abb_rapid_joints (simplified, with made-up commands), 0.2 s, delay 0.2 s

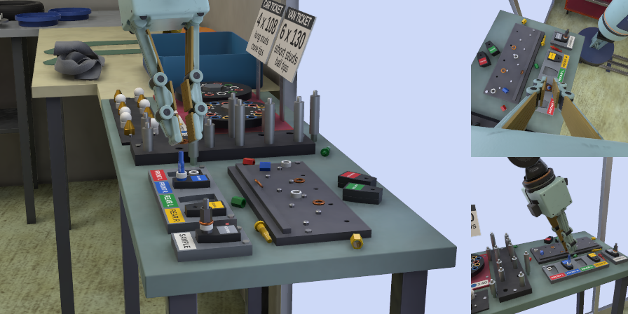R joints 24 46 82 -15 73 -28, 710 -395 907, -41 -8 -91, -18 98 -1, 17. Torso joints 18. Camera -410 -229 1208, 93 -20 -29, -21 -98 0
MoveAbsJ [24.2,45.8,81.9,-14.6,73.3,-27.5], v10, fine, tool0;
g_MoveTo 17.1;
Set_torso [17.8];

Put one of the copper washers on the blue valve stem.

MoveAbsJ [24.2,45.8,82.8,-14.4,72.8,-27.5], v20, fine, tool0;
g_MoveTo 15.4;
